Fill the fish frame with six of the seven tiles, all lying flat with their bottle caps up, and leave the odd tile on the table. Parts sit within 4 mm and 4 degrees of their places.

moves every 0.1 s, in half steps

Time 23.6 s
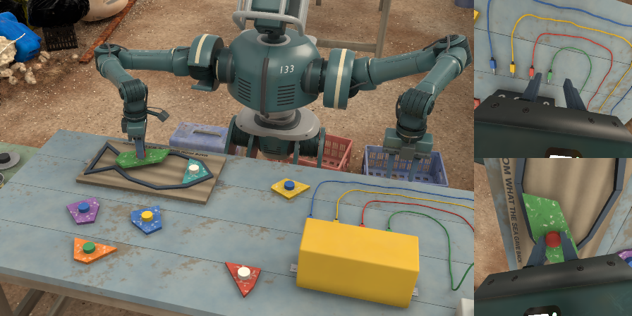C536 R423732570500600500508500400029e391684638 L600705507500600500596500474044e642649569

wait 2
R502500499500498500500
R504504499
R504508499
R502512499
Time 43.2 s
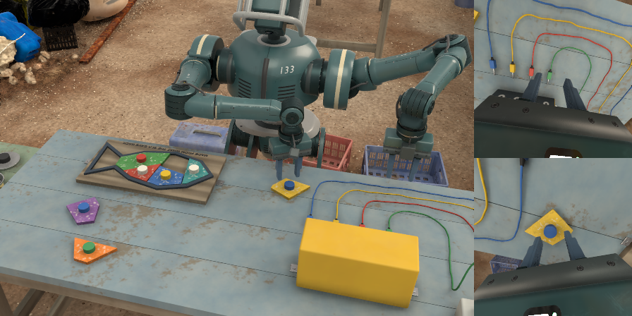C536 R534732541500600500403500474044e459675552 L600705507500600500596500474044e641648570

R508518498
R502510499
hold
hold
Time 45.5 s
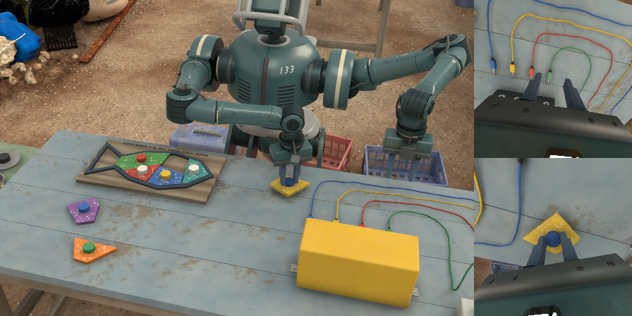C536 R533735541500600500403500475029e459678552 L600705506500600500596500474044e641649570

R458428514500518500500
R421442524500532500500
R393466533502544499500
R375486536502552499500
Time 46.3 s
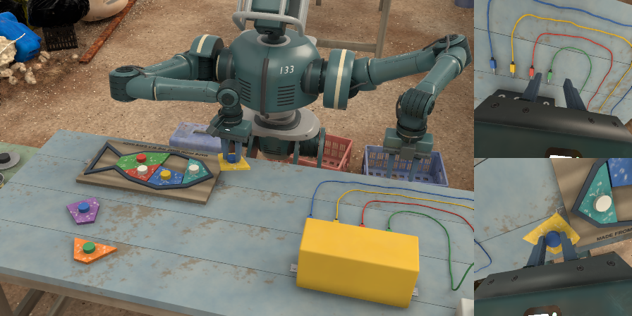C536 R489725555501600500409501542028e418671570 L600705507499600500596500474044e641649570

R370502540501560502500
R370500540502556501500
R372502539502550501500
R380506537501540502500e434518636
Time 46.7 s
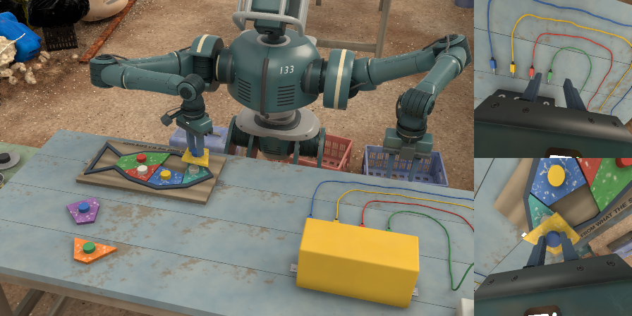C536 R462725563500600500432500573028e398674595 L600705506499600500596500474044e641649570

R393512533500530500500e456516626
R425516523
R459516511501506502500
R485514504
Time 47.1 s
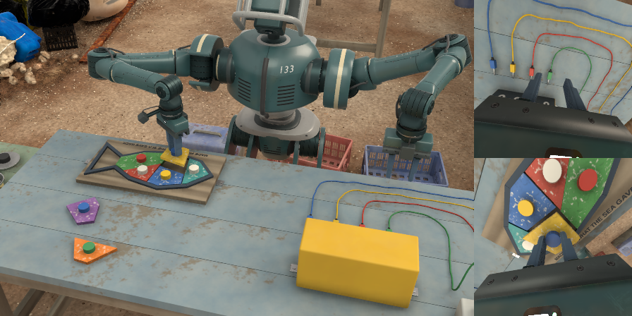C536 R449728567500600500440500580028e392677615 L600705507499600500596500474044e641648570

R496510501
hold
hold
hold
R499508498500496500500
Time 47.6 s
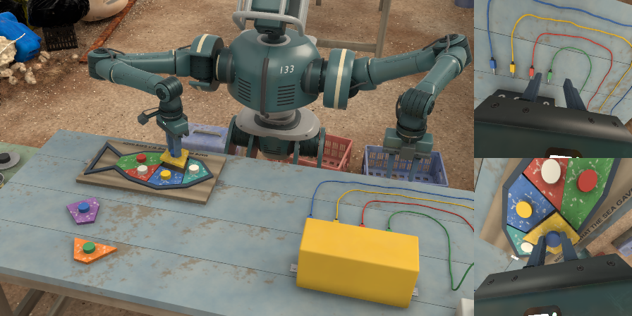C536 R449729567500600500440500580028e391678615 L600705507500600500596500474044e641648570

R499516498500494500500
R499518498
R500516500
R500514500
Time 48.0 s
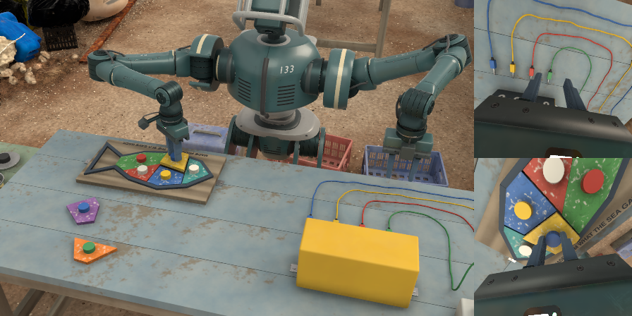C536 R449732567500600500438500578028e391679615 L600705507500600500596500474044e641648570

R500514500
R500514500
R500514500
R500512500
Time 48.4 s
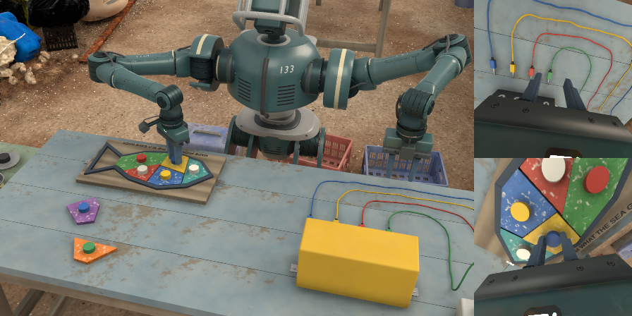C536 R449735567500600500438500578028e391680615 L600705507500600500596500474044e641648570

R500508500
R501504502
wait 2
R500502500
R500502500500500500516
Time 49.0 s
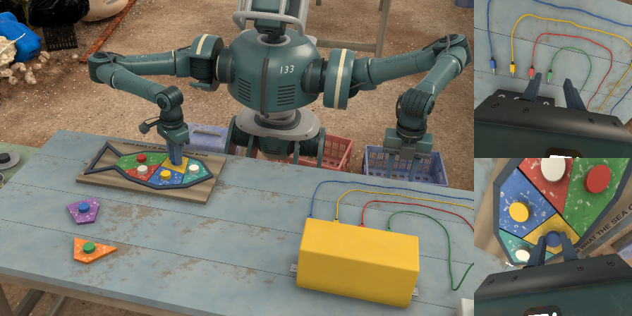C536 R449736567500600500438500578028e391680615 L600705507500600500596500474044e641648570

hold
hold
hold
R500498500
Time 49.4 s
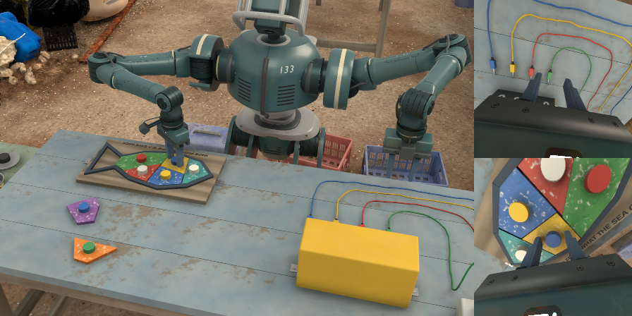C536 R449736567500600500438500578044e391680615 L600705507500600500596500474044e641648570

R500484500
R496468495
R480462466499498502500
R463468433497496503500
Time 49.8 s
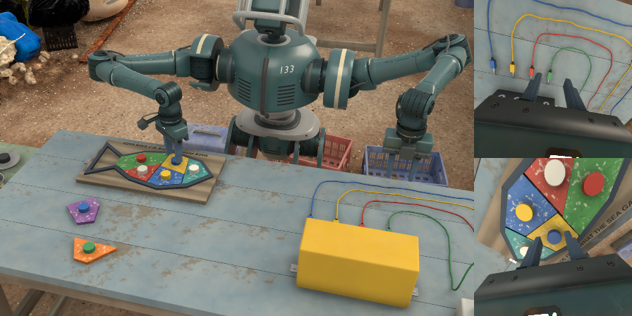C536 R447731564499600499437500578044e392679614 L600705507500600499596500474044e641648570

R447480405493492506500
R439492390492490510500e511492456
R434498381489488513500e513492451
R432500380487488514500e517490450
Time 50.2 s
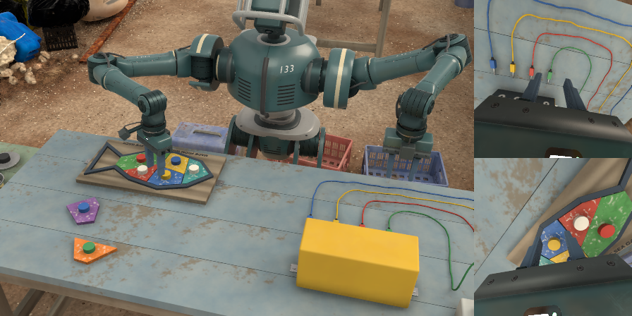C536 R436728542494600494432500574044e394677606 L600705506500600499596500474044e642648570

R432500380485486514500
R432498380485486514500
R434498379485486514500
R433500377485486514500
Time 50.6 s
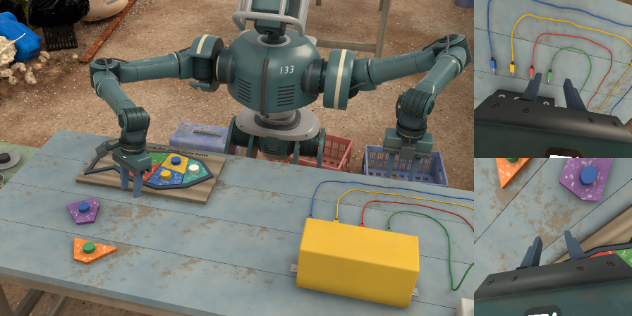C536 R422728517486598484425500567044e398677594 L600705507500600499596500474044e641649570

R433502377485486512500
R434502379485488512500
R434506381484488511500
R438514388488490509500
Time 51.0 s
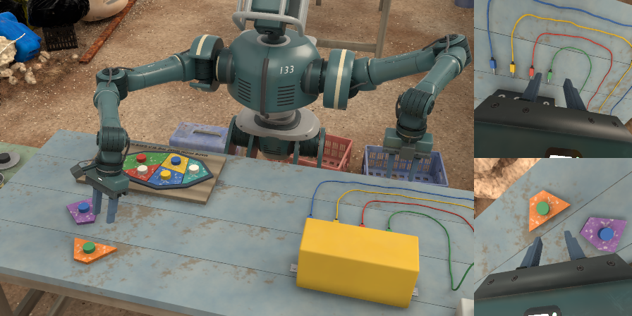C536 R408728492480594473420500559044e407679581 L600705507500600499596500474044e641649570

R453524418491494506500
R474530449
R488524478
R496516493
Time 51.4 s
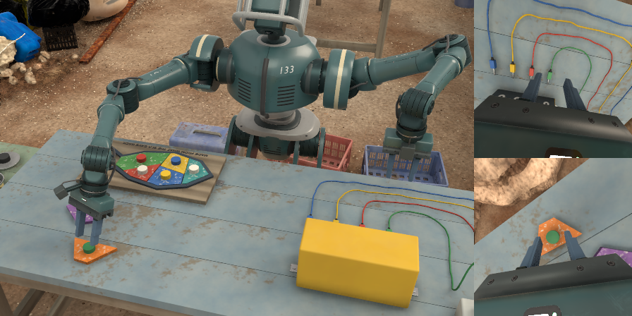C536 R402734480479593470418500557044e415682572 L600705506500600499596500474044e641649570

hold
hold
hold
R499514498
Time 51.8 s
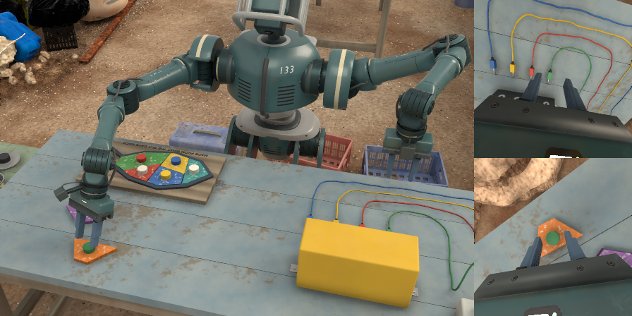C536 R401734480478593469418500557044e415683572 L600705507500600500596500474044e641649570

R499526496
R499528496
R499518498
R502510499
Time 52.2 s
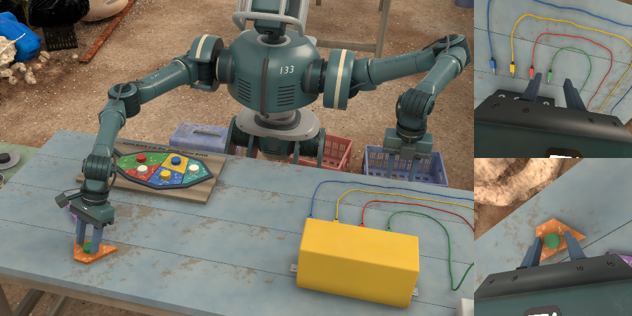C536 R401739479478593469418500557044e415685571 L600705507500600500596500474044e641649570

hold
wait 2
R500498500500500500460
R500498500500500500460
R500500500500500500460
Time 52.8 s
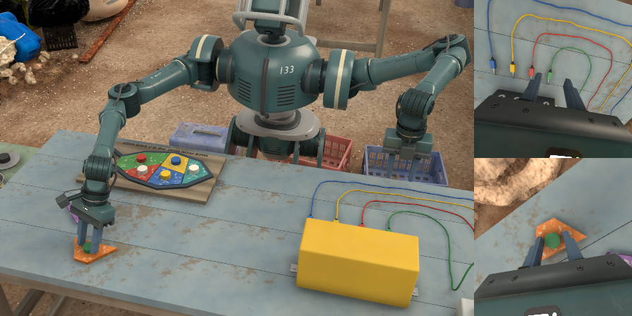C536 R401739479478593469418500557035e415685571 L600705507500600500596500474044e641649570

R500500500500500500465
hold
hold
R500492500
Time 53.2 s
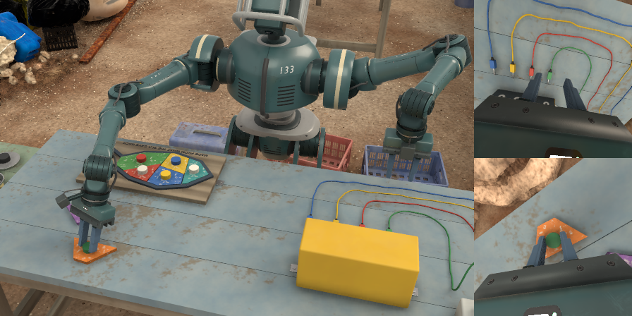C536 R401739479478593469418500557028e415685571 L600705507500600500596500474044e641649570

R500476500
R498454509500494500500
R499432525500484500500
R494434555500470500500e442462561
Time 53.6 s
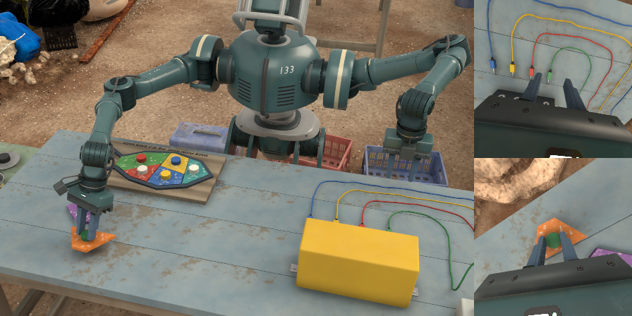C536 R401729482481593467414500551028e412681574 L600705506500600500596500474044e641649570

R493452589500456500500e421478598
R492476614500444500500e416496627
R492492622502436499500
R493498624502430499500
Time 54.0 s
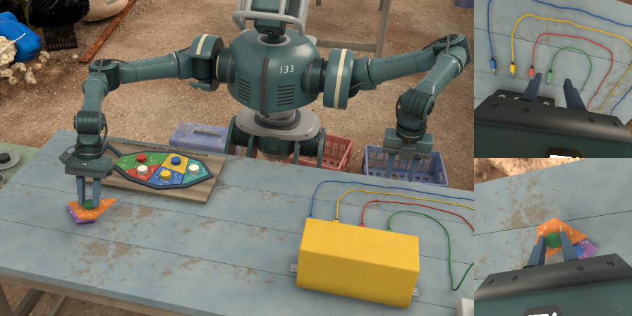C536 R400724506495593463401499512028e397679598 L600705507499600500596500474044e641648569

R493500626502426499500
R494500628502424499500
R494502628502422499500
R492502629500424500500
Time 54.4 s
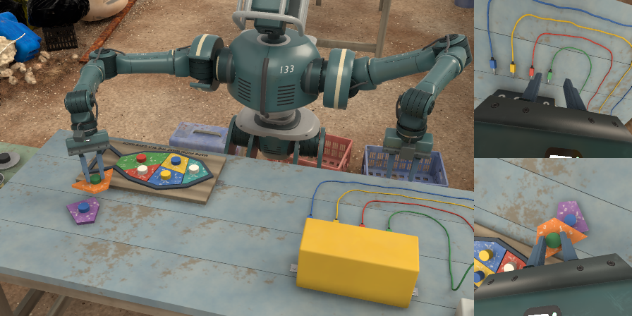C536 R398724532515593466409499458028e390681623 L600705507499600500596500474044e641648570

R492502629500426500500
R492502629502430499500
R490506631502436499500
R490512623502448499500
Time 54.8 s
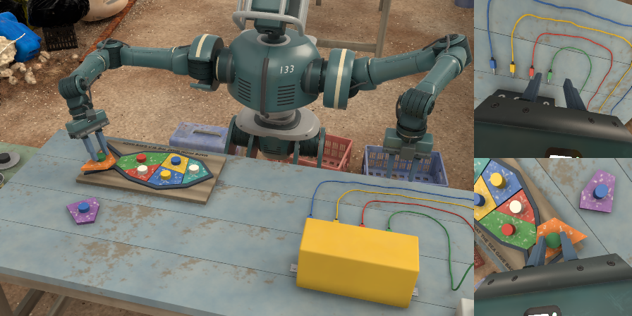C536 R396725559529593476438499421028e392682644 L600705506499600500596500474044e641648570

R490522608502462499500
R492528577502478499500
R494528539502490499500
R499522511
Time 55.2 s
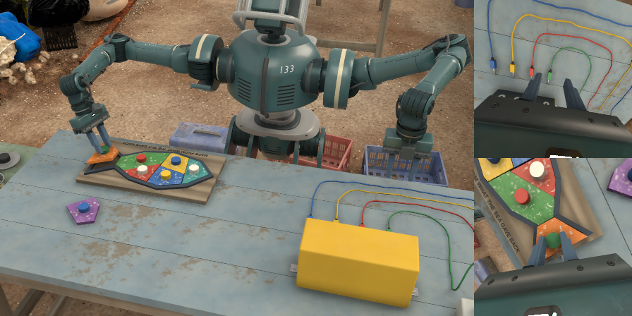C536 R395730572532593481450500413028e395682656 L600705507500600500596500474044e641648570

R500514500
R500506500
hold
hold
R504502501500498500500
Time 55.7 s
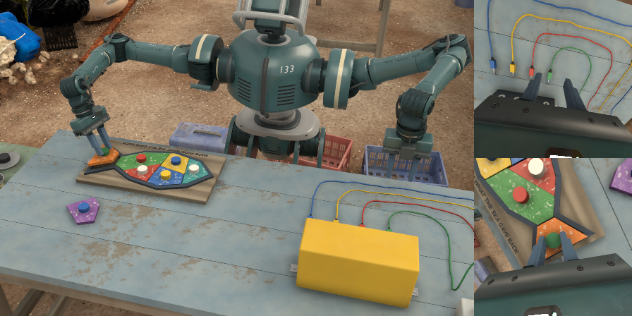C536 R395731572532593482450500413028e395682656 L600705507500600500596500474044e641648570

R506504500500496500500
R506506498
R504508499
R500508500
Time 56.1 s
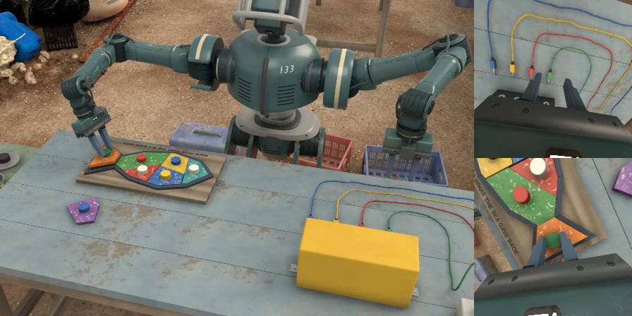C536 R396732572533593482452500413028e395682656 L600705506500600500596500474044e641648570

R500508500
R500510500
R500512500
R500512500
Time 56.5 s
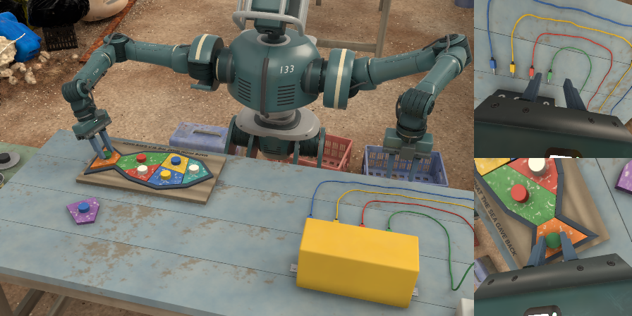C536 R396735572533593482452500413028e395682656 L600705507500600500596500474044e641648570

R499508498
R499504498
R500502500
hold
hold
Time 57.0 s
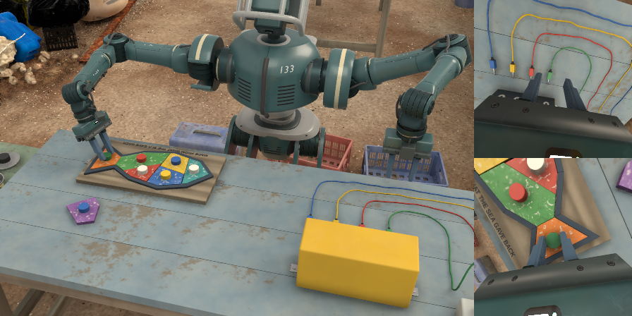C536 R396735572533593482452500413028e395682655 L600705507500600500596500474044e641648570

R500502500500500500516
hold
hold
hold
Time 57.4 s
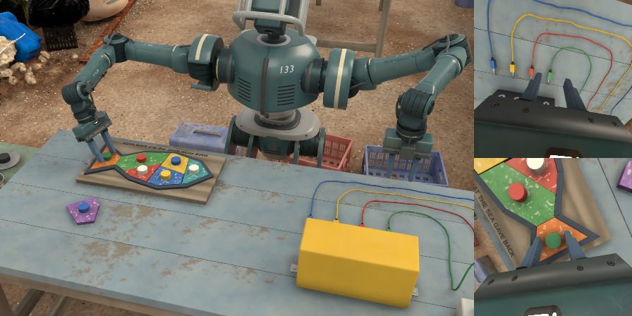C536 R396736572533593482452500413044e395682655 L600705507500600500596500474044e641648570

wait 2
R500492500
R500476500e499506502
R494456502e498506501
R485440504e498502499
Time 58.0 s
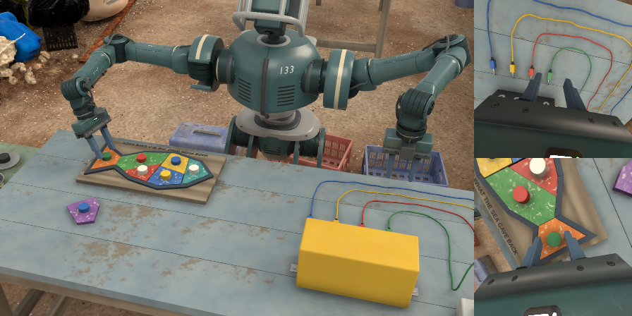C536 R396731572533593482452500413044e395683655 L600705507500600500596500474044e641649570

R473428507e496498495
R465424510e497500488
R459424511
R456424512
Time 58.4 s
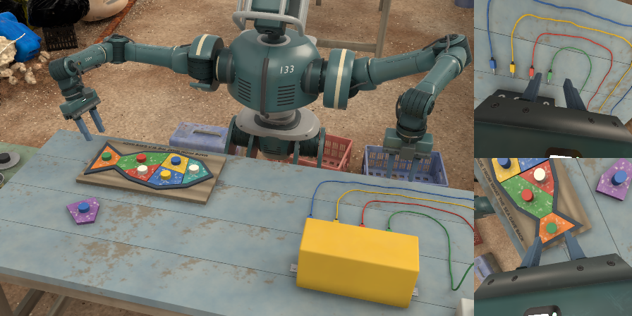C536 R389715574533593482451500413044e394683653 L600705507500600500596500474044e641648570

R459432511
R470446510
R481466505500500500500
R490486503
